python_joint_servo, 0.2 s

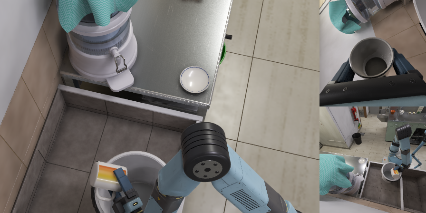R joints -74 36 38 136 -126 112 88, 198 566 203, 72 67 20, -12 39 -91, 82. Camera -175 348 1649, 41 8 -91, 24 -97 2
arm.servo_j([-1.294, 0.621, 0.657, 2.373, -2.201, 1.950, 1.531])
arm.gripper.move(0.082)

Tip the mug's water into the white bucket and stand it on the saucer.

arm.servo_j([-1.295, 0.620, 0.658, 2.372, -2.200, 1.948, 1.529])
arm.gripper.move(0.072)
